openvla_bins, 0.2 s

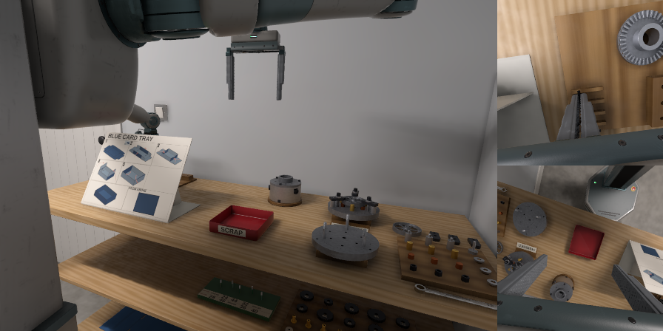R 17 -199 812, -1 98 21, -97 -7 25, 128. L -435 55 1306, -1 98 21, 40 -19 90, 4. Base. Camera 390, 1 -98 -21

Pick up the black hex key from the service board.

128 128 128 128 128 128 255 131 100 120 124 104 113 1 128 128 128
